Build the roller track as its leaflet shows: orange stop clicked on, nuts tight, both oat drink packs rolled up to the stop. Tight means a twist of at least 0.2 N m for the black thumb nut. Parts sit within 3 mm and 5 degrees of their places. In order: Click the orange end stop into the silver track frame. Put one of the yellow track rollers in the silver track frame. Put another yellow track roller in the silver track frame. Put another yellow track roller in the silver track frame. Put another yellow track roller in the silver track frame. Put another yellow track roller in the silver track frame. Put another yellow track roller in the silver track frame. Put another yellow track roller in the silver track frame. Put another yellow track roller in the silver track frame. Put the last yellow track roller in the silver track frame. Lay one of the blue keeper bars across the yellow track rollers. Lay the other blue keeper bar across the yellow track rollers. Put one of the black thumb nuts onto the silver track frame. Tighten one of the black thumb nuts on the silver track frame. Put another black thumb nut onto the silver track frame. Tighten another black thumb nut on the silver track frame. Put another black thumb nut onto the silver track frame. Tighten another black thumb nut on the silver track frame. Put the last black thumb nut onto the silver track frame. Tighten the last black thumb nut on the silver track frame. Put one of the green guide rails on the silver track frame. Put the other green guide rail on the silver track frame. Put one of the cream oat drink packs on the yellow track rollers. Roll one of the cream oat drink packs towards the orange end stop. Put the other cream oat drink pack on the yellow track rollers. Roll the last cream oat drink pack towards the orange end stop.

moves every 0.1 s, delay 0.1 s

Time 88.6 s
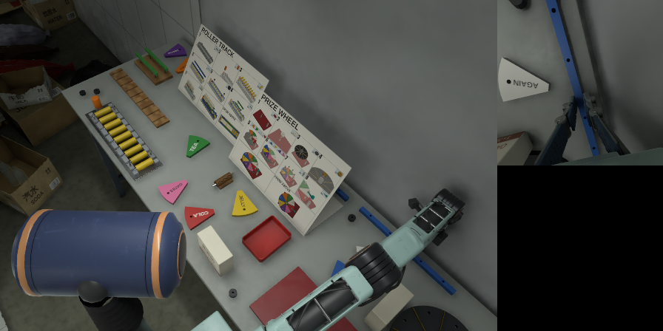C554 R629798382500600500579500561015e563704329

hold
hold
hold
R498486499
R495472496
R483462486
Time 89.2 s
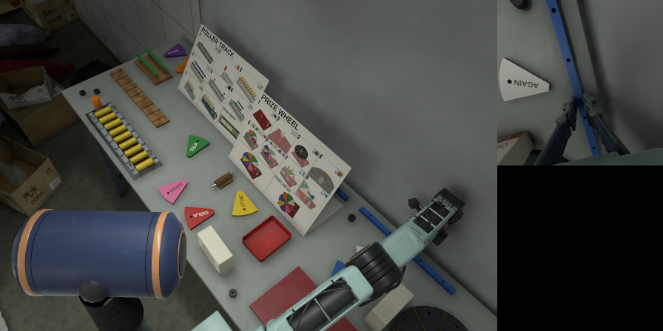C554 R629794382500600500579500561015e562698327

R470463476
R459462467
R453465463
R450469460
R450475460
